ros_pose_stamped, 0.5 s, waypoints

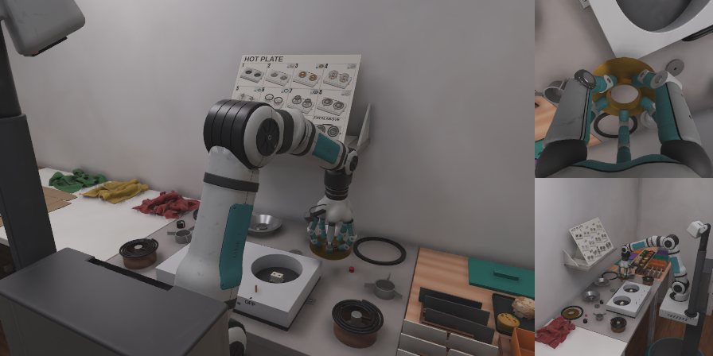R 568 -64 102, 6 7 -100, 98 21 7, 49, tips 0 -31 147, 30 -9 147, 19 28 147, -20 27 147, -32 -10 146. Base. Camera -304 -311 609, 84 43 -33, 45 -89 -1
pose: {position: {x: 0.5680, y: -0.0644, z: 0.1020}, orientation: {x: 0.628, y: 0.777, z: 0.044, w: 0.002}}
gripper: {position: 0.0490}
thumb: {thumb_x: 0.0000, thumb_y: -0.0306, thumb_z: 0.1469}
index: {index_x: 0.0297, index_y: -0.0094, index_z: 0.1468}
middle: {middle_x: 0.0189, middle_y: 0.0277, middle_z: 0.1466}
ring: {ring_x: -0.0195, ring_y: 0.0271, ring_z: 0.1467}
little: {little_x: -0.0317, little_y: -0.0101, little_z: 0.1462}
base: {forward: 0.0000, left: 0.0000, turn_left: 0.000}

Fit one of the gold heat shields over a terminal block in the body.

pose: {position: {x: 0.4604, y: 0.0352, z: 0.1064}, orientation: {x: 0.699, y: 0.715, z: 0.002, w: -0.002}}
gripper: {position: 0.0342}
thumb: {thumb_x: 0.0000, thumb_y: -0.0213, thumb_z: 0.1430}
index: {index_x: 0.0173, index_y: -0.0052, index_z: 0.1415}
middle: {middle_x: 0.0129, middle_y: 0.0157, middle_z: 0.1416}
ring: {ring_x: -0.0119, ring_y: 0.0167, ring_z: 0.1420}
little: {little_x: -0.0217, little_y: -0.0061, little_z: 0.1422}
base: {forward: -0.0002, left: -0.0003, turn_left: -0.001}
